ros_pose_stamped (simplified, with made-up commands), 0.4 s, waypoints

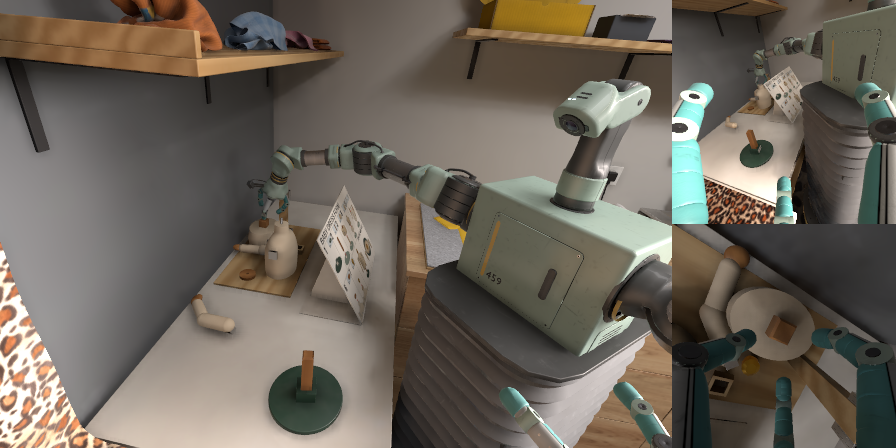R 300 -852 153, 14 -35 -93, -63 -75 19, 63, tips 0 -39 146, 34 19 147, -34 20 146. L 353 213 405, -28 -96 -7, -90 23 37, 142, tips 0 82 147, 71 -41 147, -71 -41 147. Base. Camera 670 281 731, -45 -76 -47, -88 47 8
right_pose: {position: {x: 0.2996, y: -0.8519, z: 0.1531}, orientation: {x: 0.928, y: -0.321, z: 0.125, w: 0.145}}
right_gripper: {position: 0.0631}
right_thumb: {thumb_x: 0.0000, thumb_y: -0.0394, thumb_z: 0.1462}
right_index: {index_x: 0.0345, index_y: 0.0195, index_z: 0.1465}
right_middle: {middle_x: -0.0344, middle_y: 0.0195, middle_z: 0.1463}
left_pose: {position: {x: 0.3531, y: 0.2131, z: 0.4052}, orientation: {x: 0.543, y: -0.489, z: 0.298, w: 0.614}}
left_gripper: {position: 0.1421}
left_thumb: {thumb_x: 0.0000, thumb_y: 0.0820, thumb_z: 0.1466}
left_index: {index_x: 0.0711, index_y: -0.0410, index_z: 0.1465}
left_middle: {middle_x: -0.0711, middle_y: -0.0410, middle_z: 0.1465}
base: {forward: 0.0000, left: 0.0000, turn_left: 0.000}

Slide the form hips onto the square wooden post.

right_pose: {position: {x: 0.3067, y: -0.8685, z: 0.1073}, orientation: {x: 0.928, y: -0.320, z: 0.123, w: 0.145}}
right_gripper: {position: 0.0449}
right_thumb: {thumb_x: 0.0000, thumb_y: -0.0328, thumb_z: 0.1457}
right_index: {index_x: 0.0271, index_y: 0.0152, index_z: 0.1455}
right_middle: {middle_x: -0.0270, middle_y: 0.0158, middle_z: 0.1453}
left_pose: {position: {x: 0.3531, y: 0.2133, z: 0.4052}, orientation: {x: 0.544, y: -0.489, z: 0.299, w: 0.613}}
base: {forward: 0.0000, left: 0.0004, turn_left: 0.000}
